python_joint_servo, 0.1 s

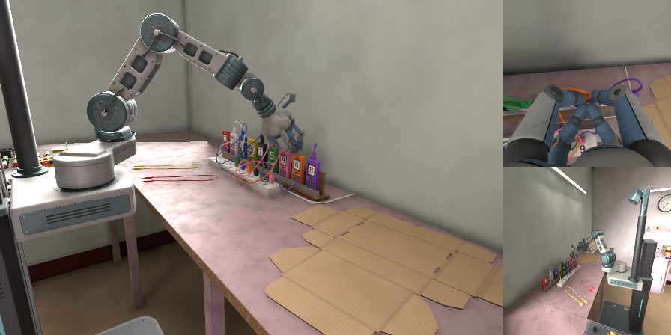R joints -48 81 29 98 -17 16 118, 686 -100 151, 62 -8 -78, -62 -65 -44, 6, tips 0 -16 155, 18 0 157, 0 9 153, -9 0 153. Torso joints 574. Base. Camera -42 -921 416, 54 79 -30, 83 -56 1
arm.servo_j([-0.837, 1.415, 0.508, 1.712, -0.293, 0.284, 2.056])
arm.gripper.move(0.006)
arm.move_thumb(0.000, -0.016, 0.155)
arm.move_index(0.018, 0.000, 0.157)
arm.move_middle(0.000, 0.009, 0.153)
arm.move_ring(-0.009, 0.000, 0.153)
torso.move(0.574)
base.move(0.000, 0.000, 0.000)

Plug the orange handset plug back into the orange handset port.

arm.servo_j([-0.855, 1.411, 0.505, 1.719, -0.242, 0.257, 2.105])
arm.gripper.move(0.000)
arm.move_thumb(0.000, -0.002, 0.148)
arm.move_index(-0.009, 0.000, 0.140)
arm.move_middle(0.000, -0.007, 0.142)
arm.move_ring(0.007, 0.000, 0.142)
